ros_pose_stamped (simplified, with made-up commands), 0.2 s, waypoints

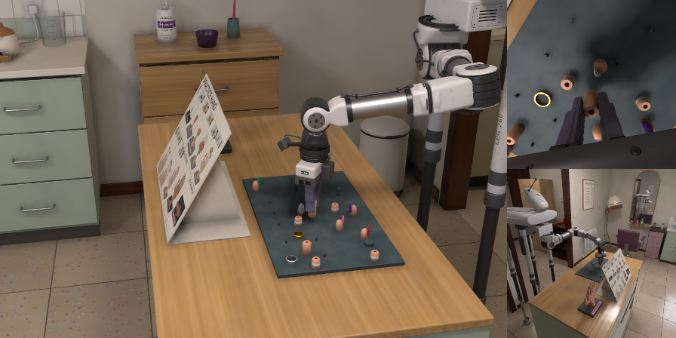R 711 239 58, 0 0 -100, -71 -71 0, 18. Base. Camera 1308 1527 825, -30 -85 -43, -94 33 0
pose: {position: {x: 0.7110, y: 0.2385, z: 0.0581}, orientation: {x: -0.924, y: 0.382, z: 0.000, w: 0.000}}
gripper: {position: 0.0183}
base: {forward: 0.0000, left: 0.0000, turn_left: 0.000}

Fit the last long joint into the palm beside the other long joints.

pose: {position: {x: 0.7084, y: 0.2218, z: 0.0864}, orientation: {x: -0.922, y: 0.386, z: -0.001, w: -0.001}}
gripper: {position: 0.0005}
base: {forward: -0.0001, left: 0.0003, turn_left: 0.000}
